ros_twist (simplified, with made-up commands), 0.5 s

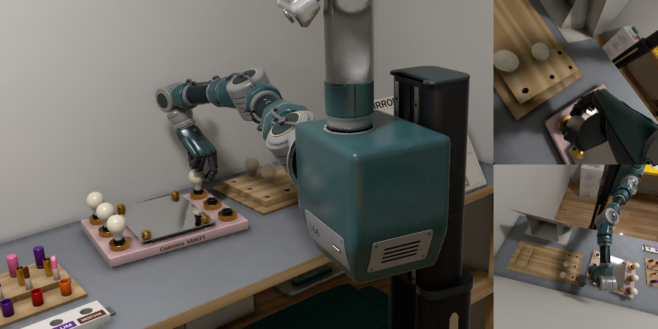R 96 -771 91, 13 -21 -97, -55 80 -25, 26, tips 24 28 123, 23 66 124, 6 72 125, -10 43 56, -22 41 51. Base. Camera 510 845 677, -31 -90 -32, -94 34 -7

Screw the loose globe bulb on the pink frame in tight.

twist: {linear: {x: 0.002, y: 0.000, z: 0.039}, angular: {x: 0.00, y: 0.00, z: 0.00}}
gripper: {position: 0.042}
thumb: {thumb_x: -0.004, thumb_y: -0.027, thumb_z: 0.003}
index: {index_x: 0.000, index_y: 0.027, index_z: 0.002}
middle: {middle_x: 0.001, middle_y: 0.025, middle_z: 0.002}
ring: {ring_x: 0.001, ring_y: 0.000, ring_z: 0.004}
little: {little_x: -0.001, little_y: 0.000, little_z: 0.004}
cmd_vel: {linear: {x: 0.000, y: 0.000}, angular: {z: 0.002}}
